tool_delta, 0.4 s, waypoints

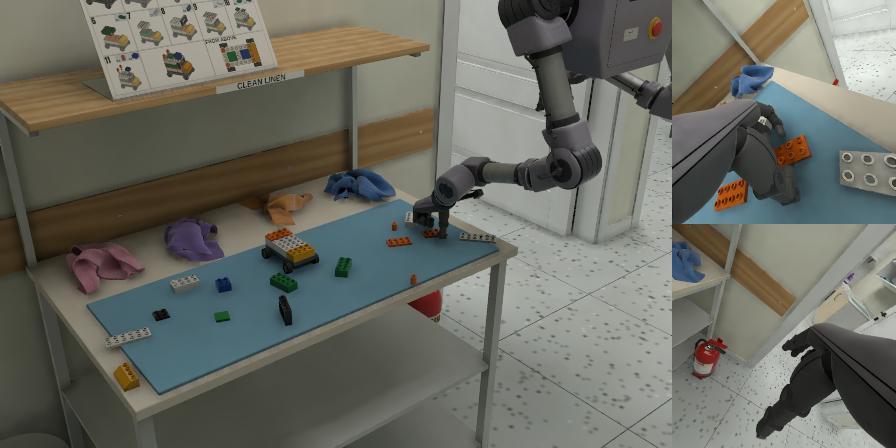R 649 697 2142, 1 100 0, -60 0 80, 96, tips 15 -12 123, 26 105 124, 5 106 125, -16 106 122, -40 102 103. L 251 922 1793, -2 100 3, 40 3 -91, 26, tips 15 -18 108, 23 -75 110, 5 -44 74, -11 -40 66, -27 -38 59. Base. Camera 935, -1 44 90, 100 1 0

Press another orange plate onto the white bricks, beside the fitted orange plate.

R500500500 L500500506500500500496t500496500i500504500m500500500r500500500l500500500 B500500500
